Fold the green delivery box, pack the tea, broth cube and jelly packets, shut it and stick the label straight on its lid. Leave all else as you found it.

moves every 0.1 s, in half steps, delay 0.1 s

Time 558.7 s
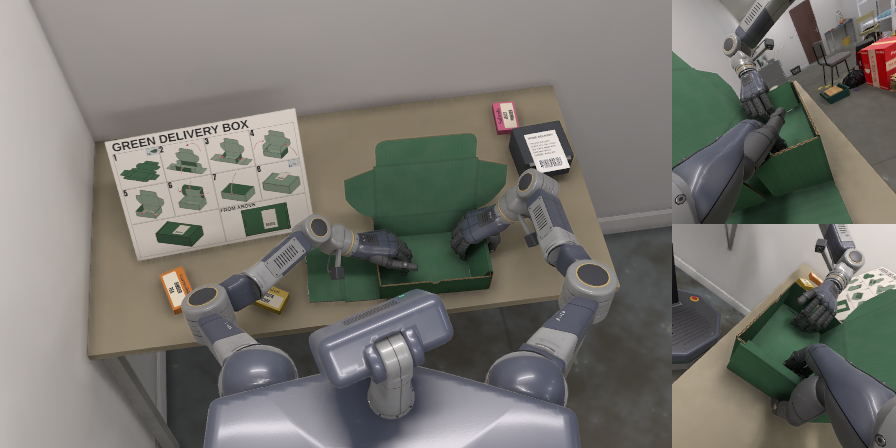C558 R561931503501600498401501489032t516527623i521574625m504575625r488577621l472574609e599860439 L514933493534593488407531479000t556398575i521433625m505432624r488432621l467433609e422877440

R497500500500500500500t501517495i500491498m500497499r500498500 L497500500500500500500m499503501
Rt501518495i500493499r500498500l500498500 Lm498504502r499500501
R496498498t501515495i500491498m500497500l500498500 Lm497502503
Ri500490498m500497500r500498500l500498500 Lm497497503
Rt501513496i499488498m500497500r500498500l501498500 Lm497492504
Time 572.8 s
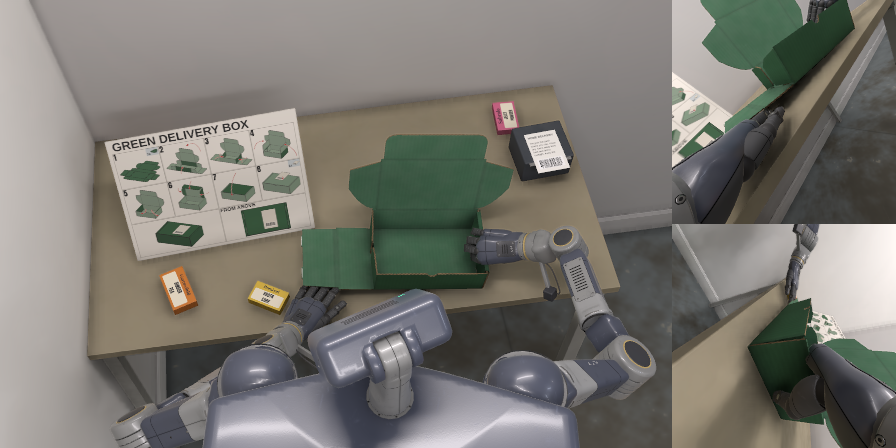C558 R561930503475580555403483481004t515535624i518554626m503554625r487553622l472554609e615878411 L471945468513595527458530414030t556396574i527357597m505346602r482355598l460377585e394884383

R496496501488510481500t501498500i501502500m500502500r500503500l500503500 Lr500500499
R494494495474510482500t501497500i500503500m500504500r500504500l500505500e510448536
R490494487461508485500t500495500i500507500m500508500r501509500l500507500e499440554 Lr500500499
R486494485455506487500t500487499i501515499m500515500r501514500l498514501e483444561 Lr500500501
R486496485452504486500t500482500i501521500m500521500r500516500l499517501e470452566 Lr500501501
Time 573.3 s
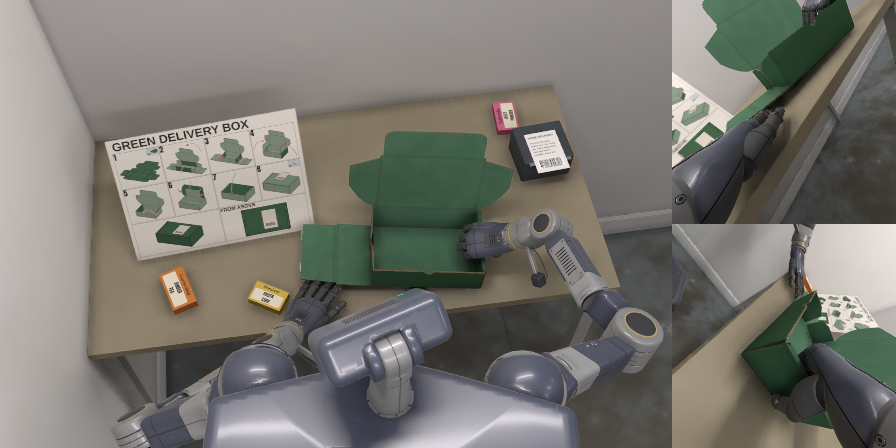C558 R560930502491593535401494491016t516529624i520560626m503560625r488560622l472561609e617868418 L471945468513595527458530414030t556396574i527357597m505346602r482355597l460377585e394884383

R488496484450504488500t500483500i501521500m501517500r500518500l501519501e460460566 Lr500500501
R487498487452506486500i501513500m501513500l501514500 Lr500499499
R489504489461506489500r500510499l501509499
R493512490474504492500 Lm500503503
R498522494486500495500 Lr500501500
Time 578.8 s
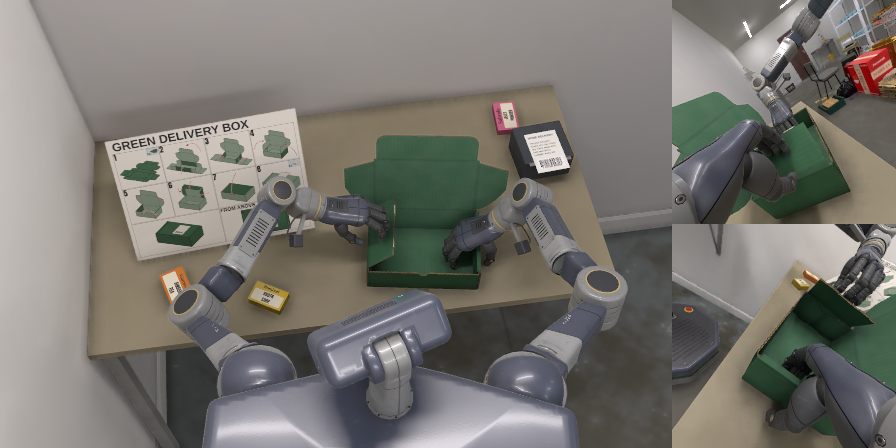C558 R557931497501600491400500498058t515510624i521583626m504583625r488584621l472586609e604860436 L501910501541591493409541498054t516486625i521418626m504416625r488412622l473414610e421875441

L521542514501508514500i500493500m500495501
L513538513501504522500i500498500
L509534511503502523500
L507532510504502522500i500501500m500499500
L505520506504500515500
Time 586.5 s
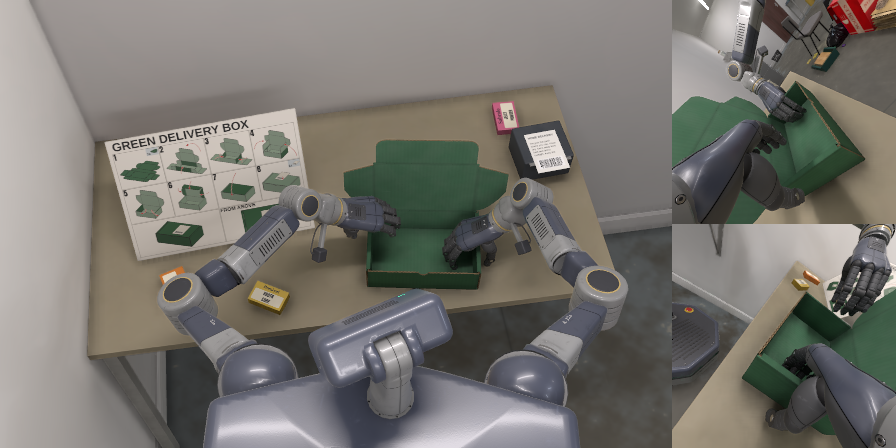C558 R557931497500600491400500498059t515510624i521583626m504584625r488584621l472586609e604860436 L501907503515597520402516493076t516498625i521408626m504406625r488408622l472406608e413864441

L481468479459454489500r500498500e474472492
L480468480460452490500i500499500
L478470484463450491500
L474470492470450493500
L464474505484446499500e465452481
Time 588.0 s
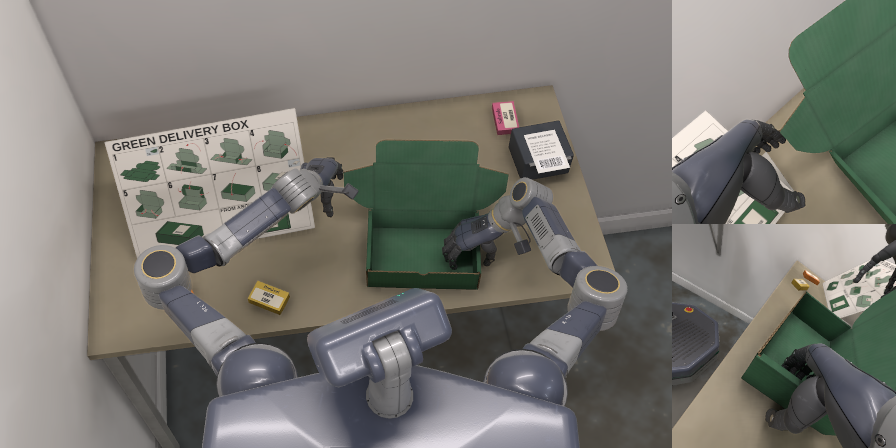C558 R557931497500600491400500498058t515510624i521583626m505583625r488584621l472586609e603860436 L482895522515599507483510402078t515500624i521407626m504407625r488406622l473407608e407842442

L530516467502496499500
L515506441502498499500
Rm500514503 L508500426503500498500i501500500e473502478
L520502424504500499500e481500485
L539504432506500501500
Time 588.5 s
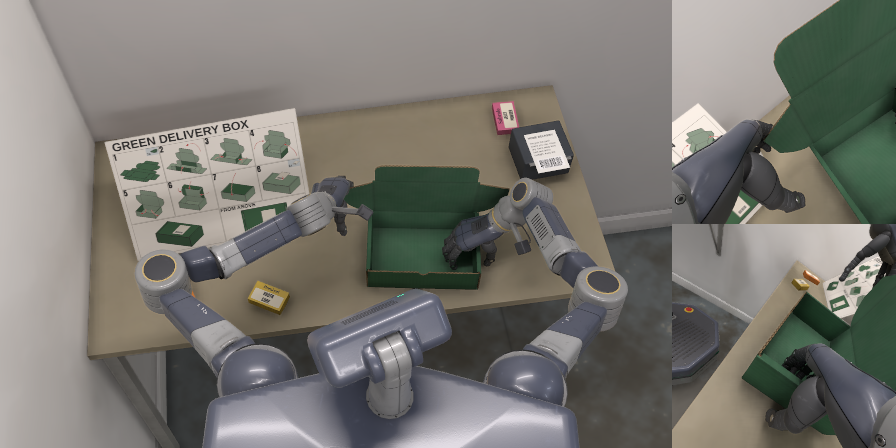C558 R557931497501600491400500498059t515510624i521583626m504584625r488584621l472586609e604860436 L488897509517598510486512402078t515500624i521406625m504407625r488406622l473407608e406845441

Rm500514503 L560500457506500501500
L576496484506500498500i501504501
Rm499513503 L581494514504502499500i502506501e564504544
Rm498513503 L575498538504502499500e568496543
L567508555i501504500
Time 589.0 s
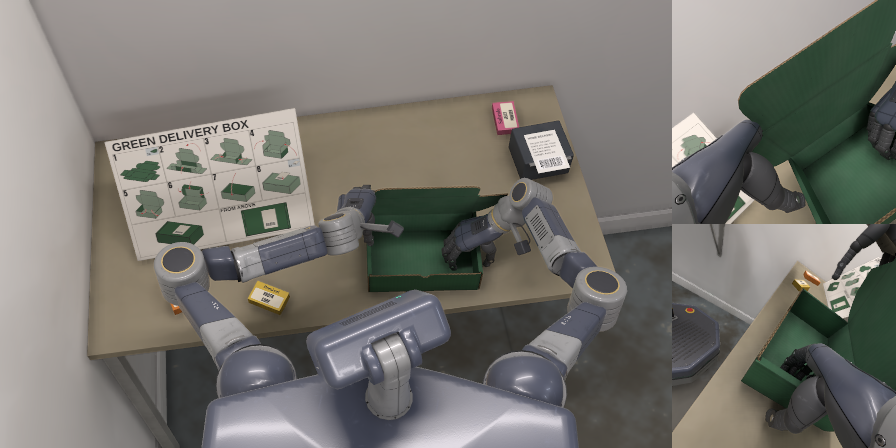C558 R556931497501600491400500497059t515510624i521583626m505584625r488584621l472586609e603861436 L503895505518597517489519402078t515500624i521407626m504407625r488406622l473407608e414848447

Rm498514504 L561522564501504504500
L554532557
Rm500519504 L544532534i500499500
Rt499501500i500502500m500521504 L529516473l499498499e516494508
Ri500501500m501522504 L515498411i500498500e488482497
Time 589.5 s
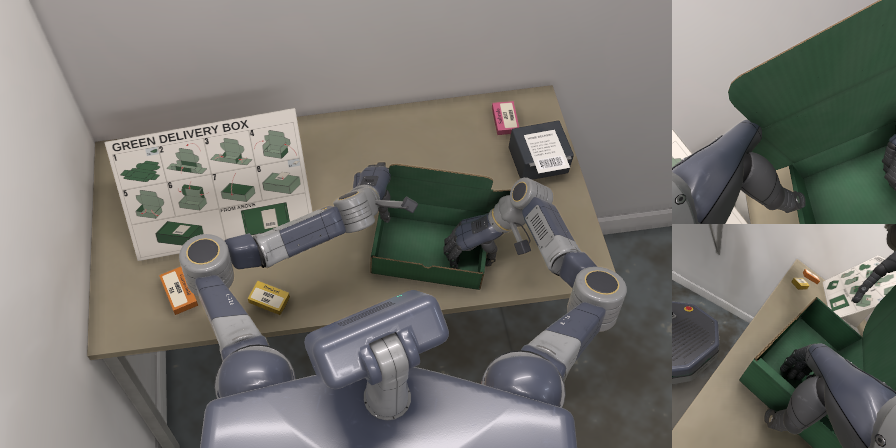C558 R557931497501600491400501498057t516508624i521583626m503578624r488584621l472586609e604860436 L511897519522596518490521403077t515500624i522409625m504407625r488406622l473406608e425850452

Rm501522504 L507492381499504511500l499498499e480482493
Rt498504501m501521504 L506490380497504510500m500501500l499497499e485490494
L509496420i500503501e497492500
Rt500502500m497515504 L514502466i500505501m500505500
Rt501499500m495513504 Li500506501m500506500l500499500
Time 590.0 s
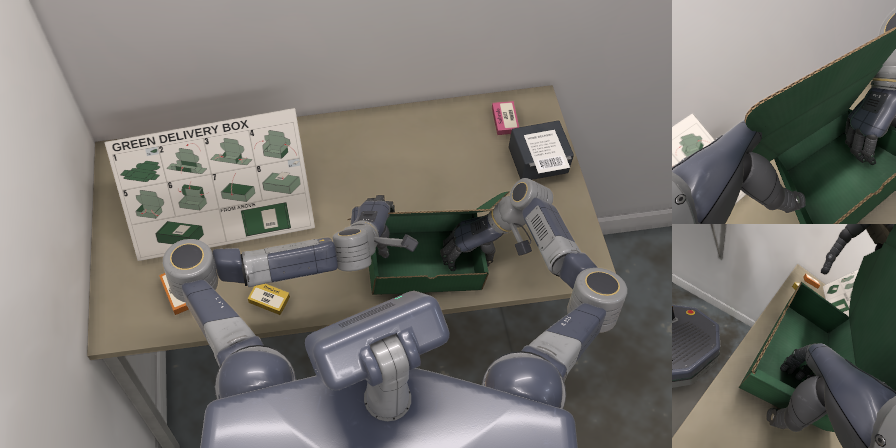C558 R556930496499600490400499496059t514512625i521584626m508587624r488584621l472586609e604860436 L509894495520596517489520403082t515500624i521403625m504403625r487405622l472405607e418848449

Rm494511504 Li500507501r500502500l500501500
Rm493510505 Lm501506500
Rm493509505 L523512490493518513500t500492500i500502501m501501500r500508500l500506502
Rm492508505 L540526480481544525500t500488500m501500500r500512500l500512502
Rm494507504 L550532477476558534500t500497500m500501500r500506500l500509502
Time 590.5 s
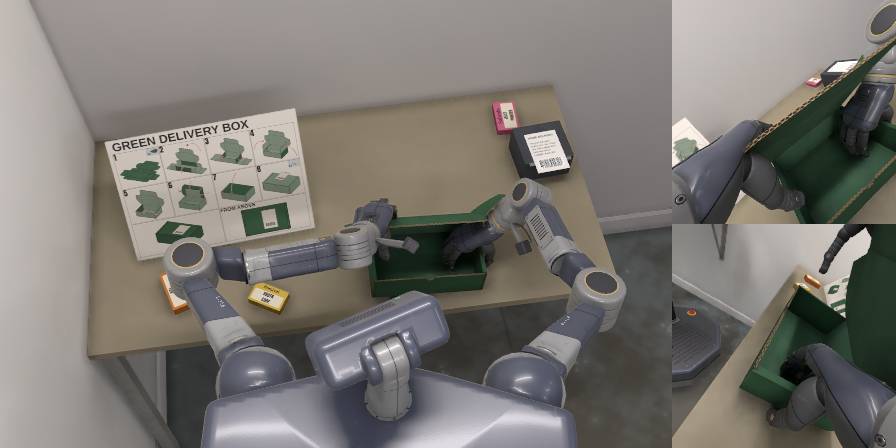C558 R556931496499600490400499496060t515511625i521584626m506588625r488584621l472586609e603861436 L510895493517598512479515403076t515495625i520404625m504406625r487410622l472409608e419847449

Rm494506504 L559544475471564537500t501488500i501512501m500507500r501502500l500498500
Rt501507500i500497500m499504501r500496500l500496500 L559556482472568536500t502471497i502525502m501513500r501498500
Rt503513500i500496500m500502500 L552578485474572532500t503457490i505534501m502518499
R503506508498500501500t504513501 L507506510498500501500i508533502 B500500500
Rm500502500 Lt501479493i509533502r500501500
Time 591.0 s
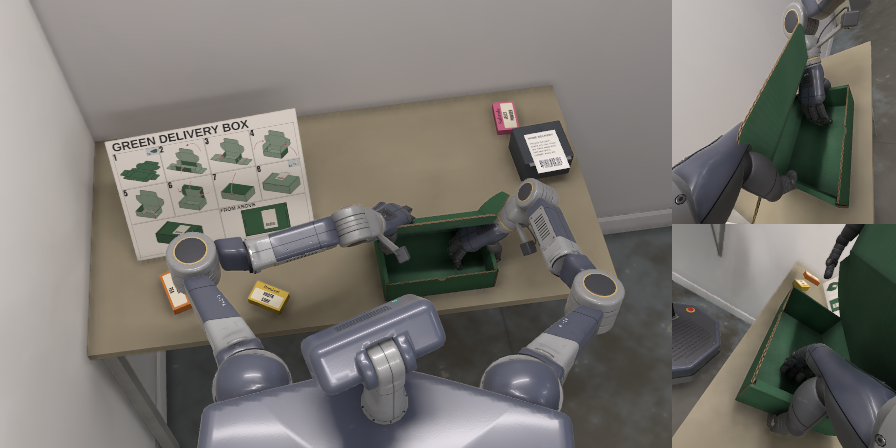C558 R559931496499600491400499497061t513506623i521581626m504584626r488581621l472582609e603861436 L513898491504600505436506423047t517465621i511400623m499406624r487412622l472409609e422844451

Rt500511500 Lt502494499m503509500r500502500
Rt500511500i500498500m500498500r500498500l500498500 Lt502499501
Lr500498500
Lt501499501i503522500m501503500
Lt500503502i502516501m501501501r500498500
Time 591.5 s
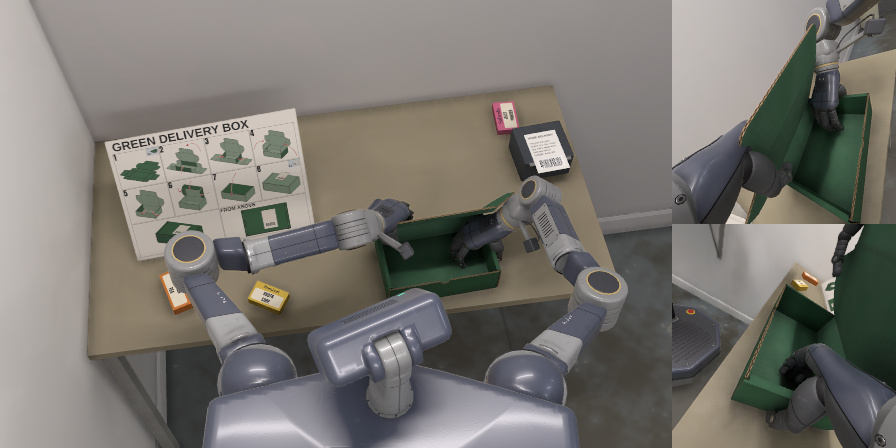C558 R561931498499599489400499498057t515509624i521578626m504583626r488579621l472580609e604861436 L514896493507599507445510417032t516458619i517407625m503415624r487413622l472409609e419843450

R491506494502498499500t500510500 Lt500501500i501507501m500501500r500501500
R492512493t500508500i500501500 L508514491t501498499i500501500m500501500
R495518494t501507500m500501500 L507510492t501497498i500499500m500499499r500499500l500498499
R498522491t501506500i500502500 L506502495t501499499i500500501m501499500r500497500l500497499
Rt501505500 L505496496t501501500i501500501m501498500r500496500l500496498
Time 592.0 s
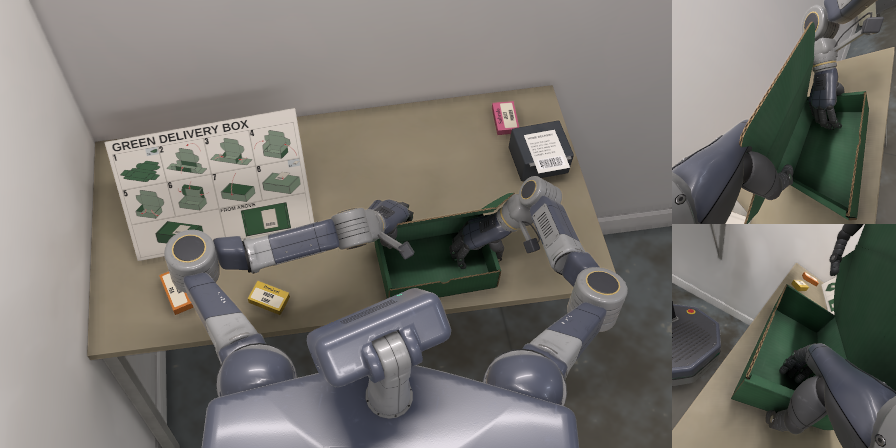C558 R561931497499599490400498497057t515509624i521579626m503583625r488578621l472580609e604861435 L514896492505600504445506417041t515462619i515401624m502411624r487411622l472408608e420843450

R497522492 L503490498t500522504i503494500m501492501r500491500l500493497
Rt501504500i500501500 Lt501538504i504493499m502488501r500491500l500493497
L504494499t501542502i504494499r500496500l500497499
Rm500500501 Lt502532497i505497499m501499500r500502500l500502501
Lt501514498i504502501r500501500l500501500
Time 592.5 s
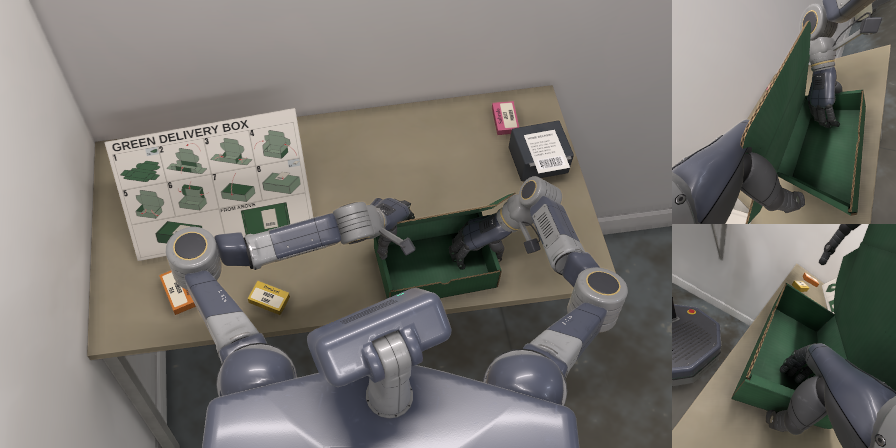C558 R561931497498599490400498497059t515509624i521580626m504584625r488578621l472580609e604861435 L514895492503600501444503417093t515505624i519393623m504399625r487402622l472401605e420841451

Lt500499500i502507502m500506500r500503500l500504502
R500522493 L500488497t500487503i500508502m500502500r500502500l500502501
R500524493t500503501 L495476494t501471504i499515504m500505501
L492470496501492502500t502457500i499523504m500508500
R505524496t501502500 L492466503500482500500t503456496i499527503m500511500e504472502
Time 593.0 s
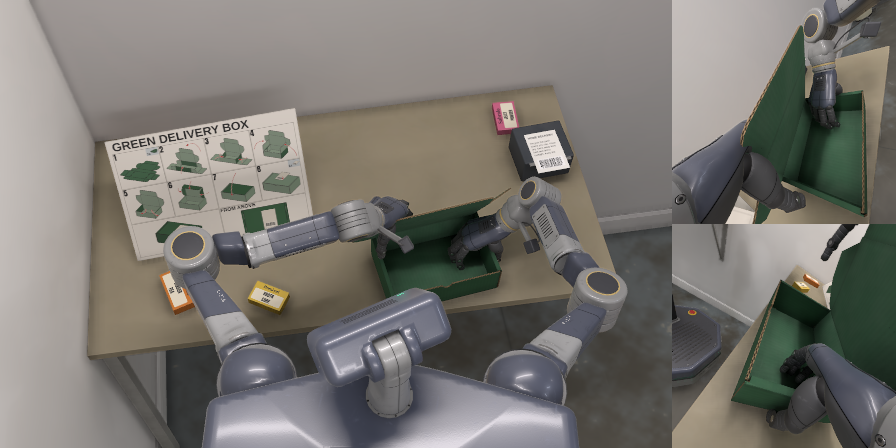C558 R560932497498599490400498496059t514509625i521581626m506585624r488578621l472580609e603861435 L512891491503600502446503416063t516485626i520407627m504408625r487406622l472404607e419839450

R505524496i500501500 L499466511500470500500t501477497i500520501m500506500
L503466518500460500500t500488494i501520495m500516498r500507500l500507502
L505478514500470500500t498503499i501510496m500513499r500516500l500515502
Lt499499499i501510496m500518499r500522500l500521502
L500498503t499505503i500502500m500509501r500522500l500520500
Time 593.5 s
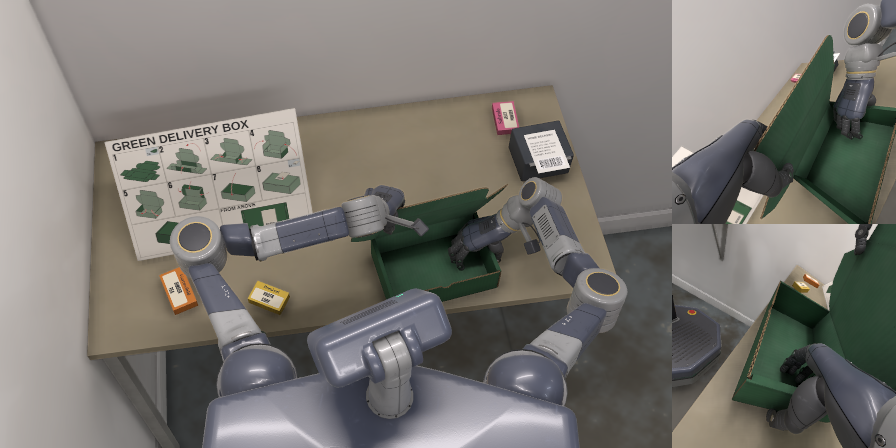C558 R560932497498599490400497496058t514510624i521581626m506586624r488578621l472580609e603862435 L512884494503600503468504405017t516462621i521432624m504429624r487421622l472420609e424834452

Lt499508503i500498501m500504501
L500500500t500507502i500498500m500501500l500507500
Lt500503501i500501500m500501500r500503500l500504500
Rt501507500i500497500m499497501 L504496505500490500500t500511502i500492501m500494501r500494501l500496501
Rt501509500 L510486513505468496500t500513501i500491501m500491501r500490501l500491501
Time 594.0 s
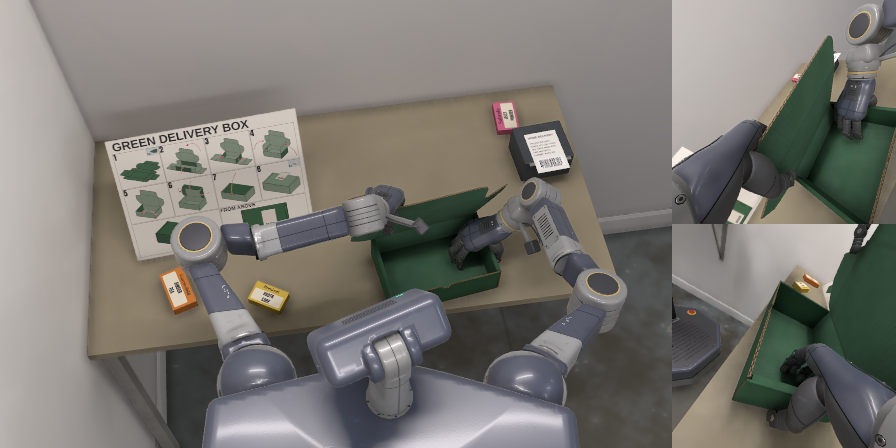C558 R560932497498599490400497496058t514510624i521581626m506586624r488578621l472580609e603862435 L512884494503600503469503405021t515469624i521431625m504434625r487436622l472434609e424834452

Rt501508500i500497500 L516476533505454494500t500514500i500491500m500489500r500489500l500487500e552482518
L511472567498456497500t500510500i500495500m500491500r500489499l500488499e556478517
L500474596492468499500t500506500
L492482604490478500500m500498500
L485494605493486500500
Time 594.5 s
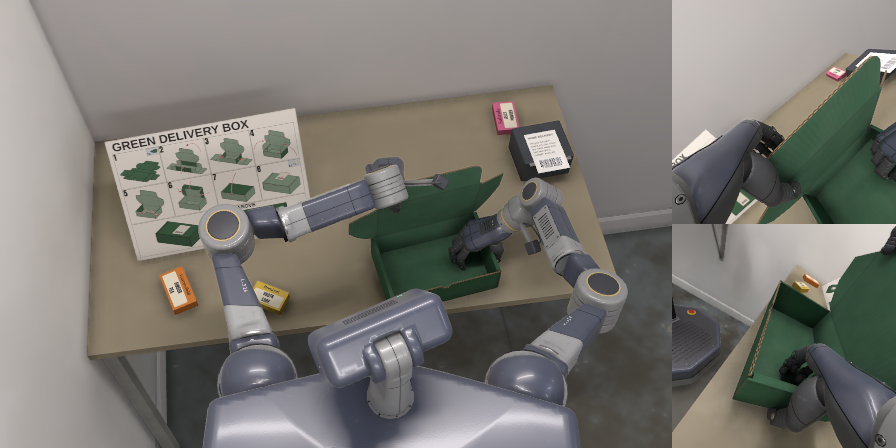C558 R561932497498599490400497496055t514513624i521578626m506587624r488578621l472580609e603862435 L514878511505600502504502400051t515486625i521420626m504420626r487420622l472418609e436831456

L480504596e536508508
R502514496 L478508573e521504504
R502494496 L483498531503498500500
R499462496 L486484485504496499500
R496416495502502496500t501507499i500497499m499494500r500497500l500497500e525454496 L486468445506496501500t500498499
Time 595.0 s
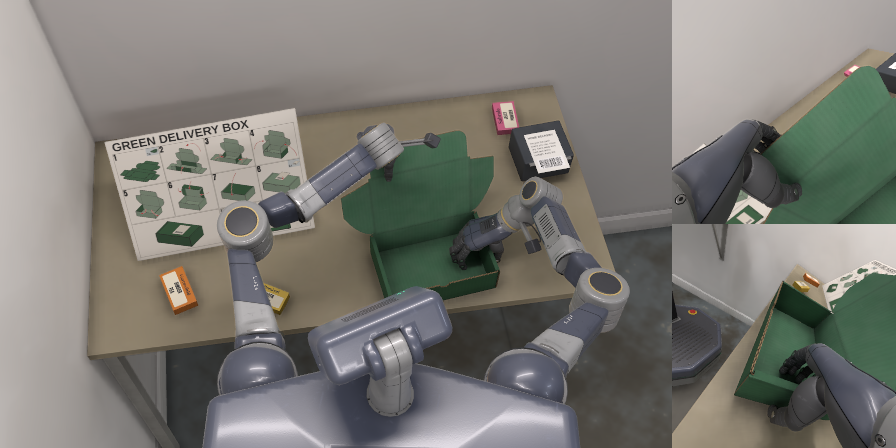C558 R561930497499599489400498497050t515516624i521578626m505584625r488578621l472580609e604861435 L510878529504600500509499400053t515488625i521420626m504420626r487419622l472417609e444832458

R486400488504506492500t500496500i500502500m499497500r500502500l500503500e533438490 L483462425506496501500
R462428474509518483500 L475466428
R451462469513522480500 L471476446502498499500
R468484482507514490500t500497500 L482490473t499501501
Rt500499500
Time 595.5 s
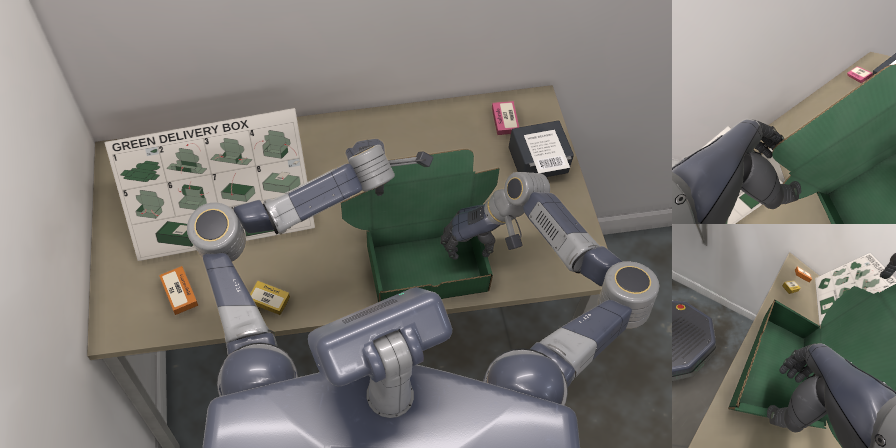C558 R554912492510599496401510509052t515514624i521580626m504581625r488580621l472582609e614847430 L504870513505600504512504401051t515486624i521420626m504420626r487419622l472417609e432827454

R501502502500500500500 L502502499498500501500
R502500499 L502500499
hold
hold
hold
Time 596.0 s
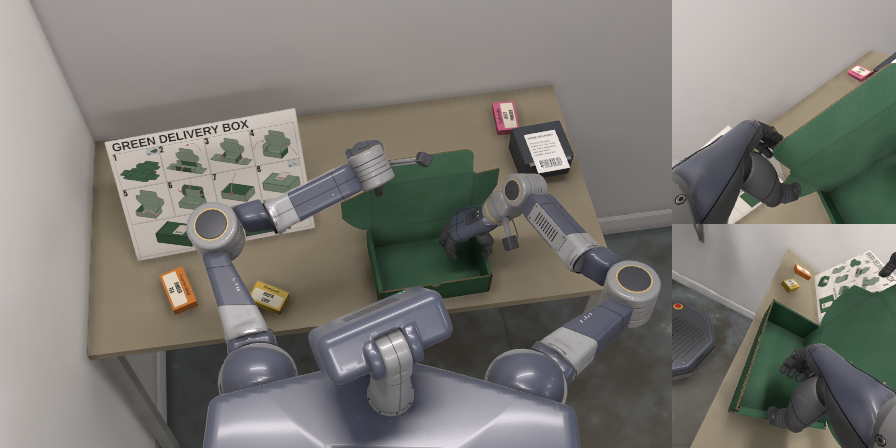C558 R554913492510599496401510509052t515513624i521580626m504581625r488580621l472583609e614847430 L504870514504600503512503401052t515487625i521420626m504420626r487419622l472417609e432827454

hold
R488532491502510496500 L459494483502500499500
R478564484506518491500 L423492468
R481582482504514492500e494530499 L410500465501500494500e414508460
R493608485t505509501e492552499 L422520474498500491500e420518458
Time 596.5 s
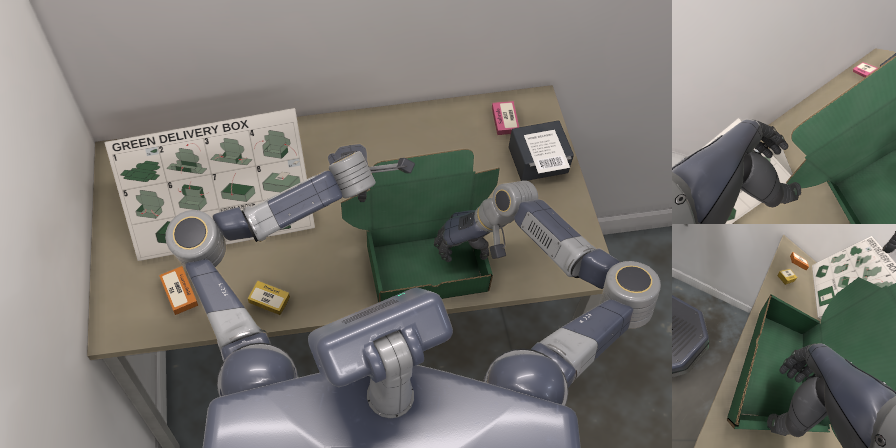C558 R550916492516599499403516518063t508502623i521580626m504581625r488580621l472583609e614847430 L493868509505600505512504401052t515487625i521420626m504420626r487419622l472417609e424827451

R503506508498500501500t511518501e498502501 L513504513498500501500e509500506
R509490511496500508500t519533503 Le544488524
Rt513523500
Rt502503500
Rt498495500
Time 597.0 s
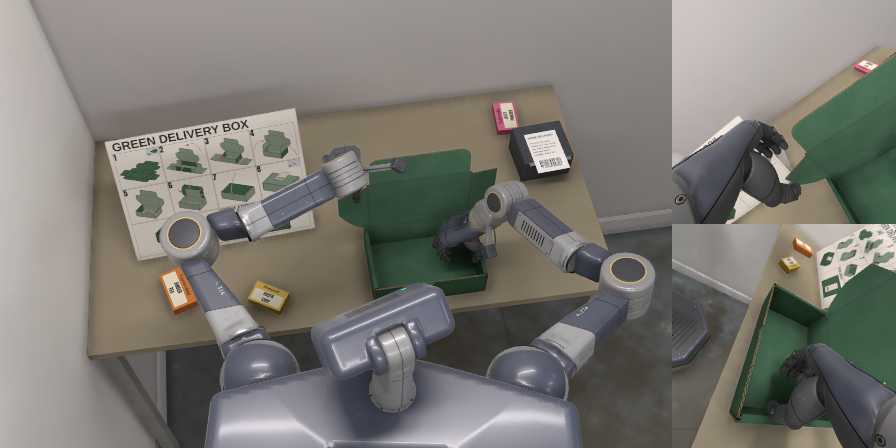C558 R551918493519598498404519520045t519520624i521580626m504581625r488580621l472583609e612845432 L493870510505600504512503401052t515487625i521420626m504420626r487419622l472417609e420827449

R490492490502500503500t497494500 L490496490
R473504491502508506500t498496500 L470522500495510494500
R449516486500520510500 L445552507489524486500
R452532486499520508500e490514507 L445564504489524486500
R474546489499512506500 L466562496493514490500e465544477
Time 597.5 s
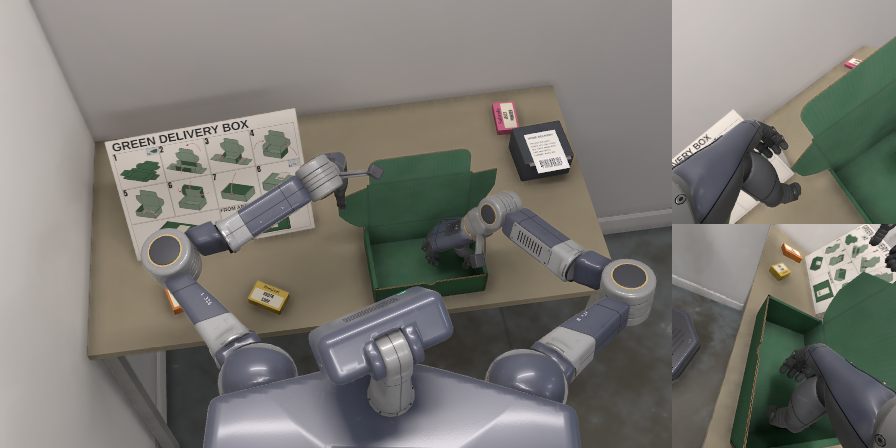C558 R543920490513599497405513528052t516514624i521580626m504581625r488580621l472583609e612847431 L484876510512599498501498400052t515487625i521420626m504420626r487419622l472417609e412833445

R494546495501506502500 L488560491495508496500
R502536499 L500560493496504498500
R502530499 L504562495494504499500
R500528497 L501562494494504499500e506532501
R499518498 L500540497e502518499
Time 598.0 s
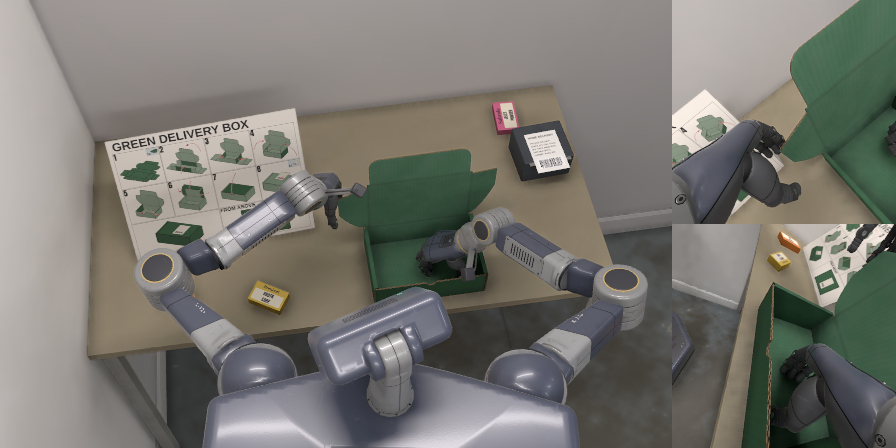C558 R541931490511599497406512533051t516514624i521579625m504581625r488580621l472583609e611853432 L482894508515598491493492401052t515487625i521420626m504420626r487419622l472417609e407845441

Ri500502500 L499516498
hold
Ri500504500
hold
Ri500505501m501501501
L499498498
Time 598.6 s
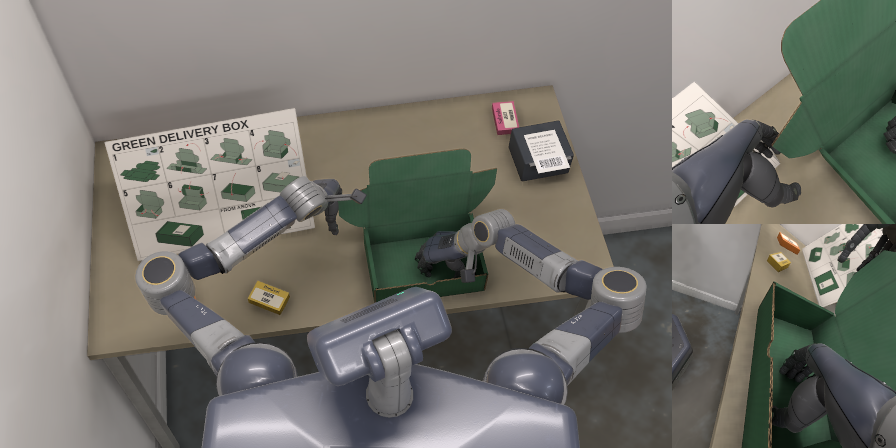C558 R540931490510599497406511532050t516514624i521578625m504580625r488580621l472583609e611854432 L482897508516598491493492401052t515487625i521420626m504420626r487419622l472417609e407847441

Ri500506501 L499496498
hold
Ri500507501m500501501
hold
Ri499508501
R502512496 L501502489503500500500
R502516496i499509501 L506510465516498501500
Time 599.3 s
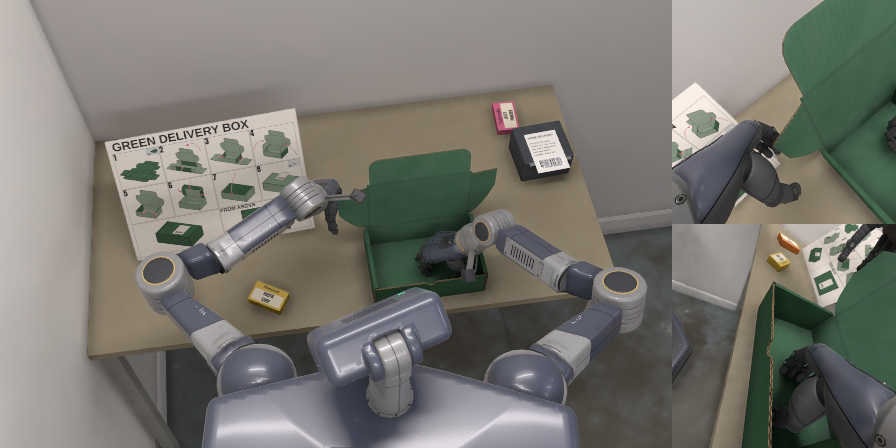C558 R540931490510599497406510533051t516514624i521578625m504580625r488580621l472583609e611854431 L482897507515598492493493401052t515487625i521420626m504420626r487419622l472417609e406847441

R500518497 L510516444523496500500
L517516439522494499500e481522479
R503520498i500511500 L525514443519496498500
L534510449513498500500i501501499
Ri500513500 L536504458507500500500
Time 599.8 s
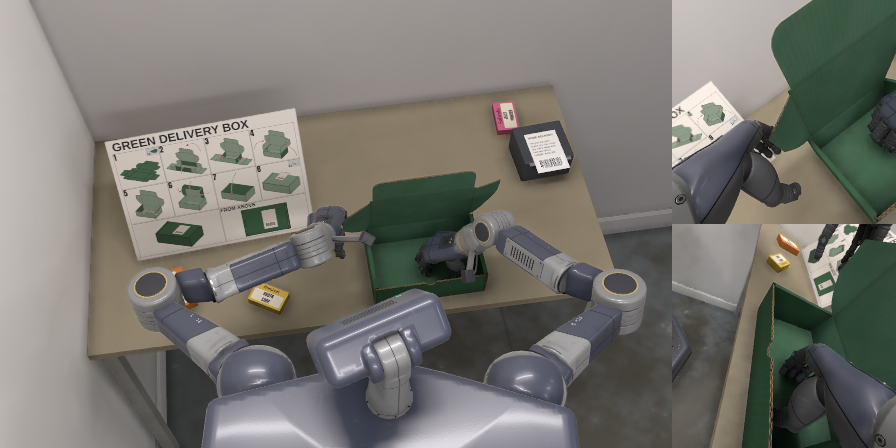C558 R540931490509600498406510533050t516514624i521577625m504579625r488580621l472583609e611855431 L486900494516598510497511401053t515487625i520418626m504420626r487419622l472417609e402852436

Rm500502501 L523500477i501503499
Ri500514500
Ri500514500m500502501 Li501504500
Ri500515500
Rm499502501 L512498496500498500500t500507500i501496501m500492500r500493500l500493500
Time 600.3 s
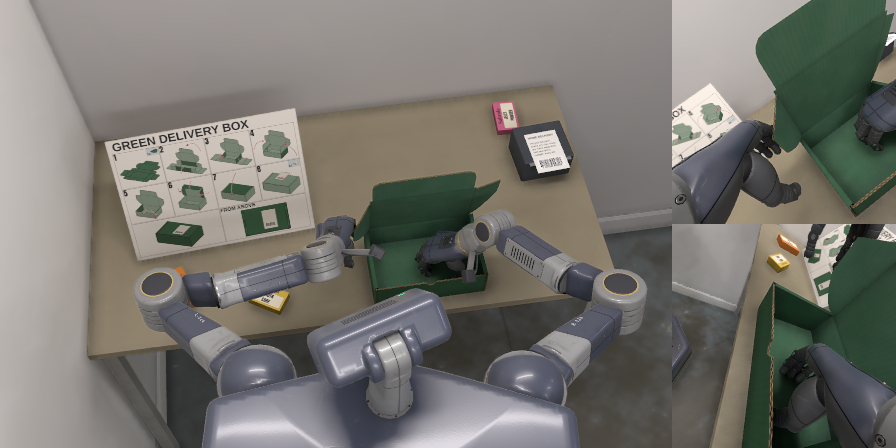C558 R540931490509600498406510532050t516514624i521578625m504580625r488580621l472583609e611855431 L490901490516598512498513401053t515487625i521418625m504420626r487419622l472417609e404855437

Ri500516500 L536494485504490499500t500513500i501488500m500487500r500487500l501490499e536502530
L556486485507488500500i501487500
Ri500517500m499502501 L565480506507492502500i501490499l500495498
L561480534506496501500i501495499
L551484554506500501500e553490533
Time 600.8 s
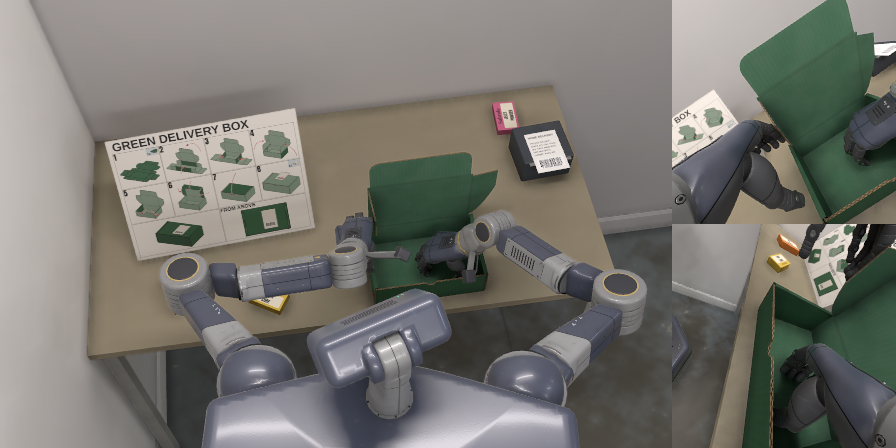C558 R540931490509600498406509532052t516514624i521581625m504580625r488580621l472583609e611855431 L502898490515597518505517402079t514500625i521405625m504407626r487406622l473408608e415855445

L540492565506500501500e542488526
L529504571i502498500e535494519
Rm500502501 L518512567e527502512
L509512548i501499500e518502507
Ri500512501 L503504508502500499500
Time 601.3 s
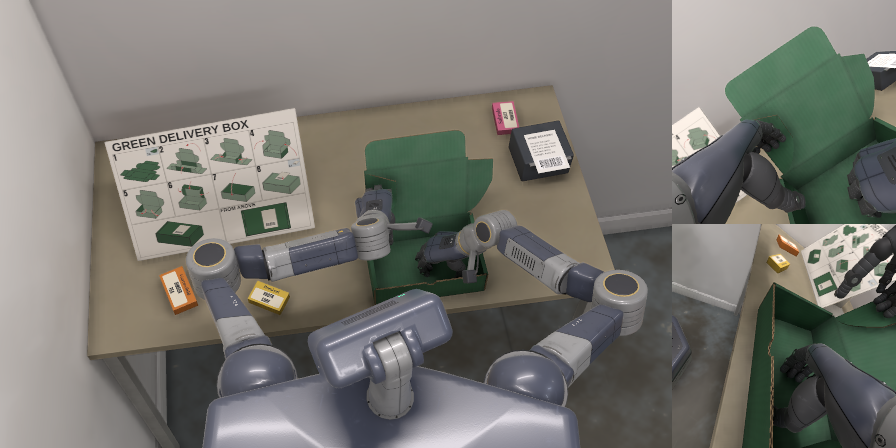C558 R541931490509600498406509532053t516514624i521582625m504581625r488580621l472583609e611855431 L510898507514597521506520402079t514500625i522404625m504407626r487406622l473407608e427854452

L501490449m500499500
L501482406499500498500i500499500e486498495
Ri500512500 L503484389497500500500i500500501e494498499
R500520497 L504492404496500501500e504502502
Rm500501500 L501498449i500502500
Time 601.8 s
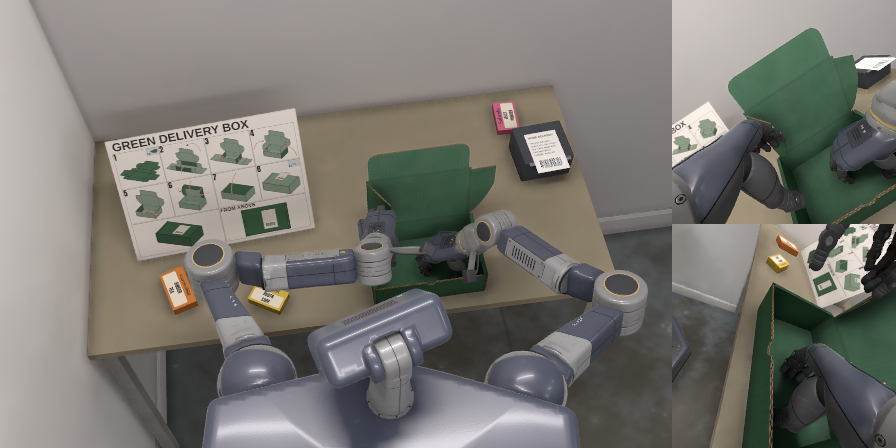C558 R541931490509600498406509533053t516513624i521582626m504581626r488580621l472583609e611855431 L512895486515597520506520402079t514500625i522405626m504407626r487406622l473406608e427854452

Ri500511499 Li499502500
Rm500500501 L499502498
Rm500500501
Ri500510500
Rm500501500
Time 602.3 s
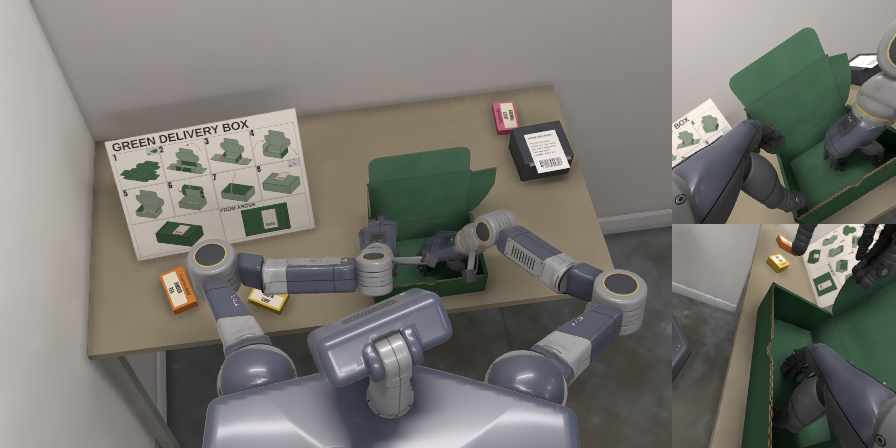C558 R540931490509600498406509532053t516513624i521582625m504580625r488580621l472583609e611855431 L512895484515597519506519402079t514500625i521407626m504407626r487406622l473406608e427854452

hold
L498500501500502500500m500501500r500501500l500502501
R502492496i499508501 L503504500495510504500t501492500i500508500m500510500r500510500l500510502
R504456495i499507501e503460508 L510508500489524509500t501490500i500510500m500512500r500511500l500510501
R502416499i500498500e508438507 L513510500487532513500t500491500i500509500m500510500r500510500l500505500
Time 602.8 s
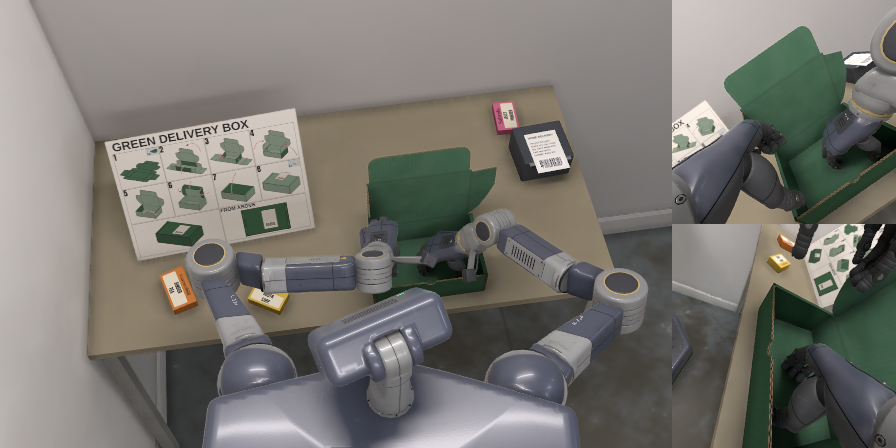C558 R541927490511599497406511532057t516513624i521590626m504581625r488580621l472583609e611851431 L513896484513598514496514401065t515494625i521413626m504415626r487414622l473416610e426853452

R505394496499502498500i500491500m500499500 L513508497487532513500t500498500i500502500l500501500
R526396501498514501500 L515508496484532512500t500498500i500503500
R554408511498528504500i500495499e531454468 L516510498484532512500t500498500i500503500
R574420521496540508500e534458459 L514512499487534513500e502490503
R583426527497546510500i500499500e533464454 L514514499487534513500t500500499i500500499e512492506
